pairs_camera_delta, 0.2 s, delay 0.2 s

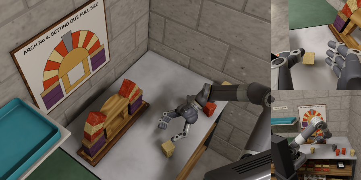R 171 211 1377, -69 71 16, -55 -65 52, 66, tips 0 -46 176, 30 43 178, 0 43 178, -30 44 178. Base. Camera 1376, -1 -64 -77

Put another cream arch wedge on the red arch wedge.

position x=+41 y=+29 z=+23 rotation rx=-3.4 ry=-1.5 rz=+3.5 grip=+1 thumb thumb_x=+0 thumb_y=+0 thumb_z=+0 index index_x=+0 index_y=+0 index_z=+0 middle middle_x=+0 middle_y=+0 middle_z=+0 ring ring_x=+0 ring_y=+0 ring_z=+0 | base forward=+0 left=+0 turn_left=+0.0
